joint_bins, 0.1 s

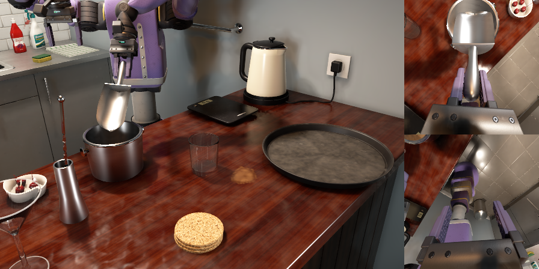R joints 121 43 -93 97 -67 104 -124, 341 -143 1262, 0 0 -100, 0 -100 0, 68. L joints 128 20 -120 113 82 -59 -92, 388 17 1180, 52 -6 -85, -11 -99 0, 22. Torso joints 505. Camera 1366 245 1466, -90 -1 -44, 0 100 -2

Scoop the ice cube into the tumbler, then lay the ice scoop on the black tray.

128 128 128 128 128 128 128 255 126 127 134 112 151 118 106 1 128
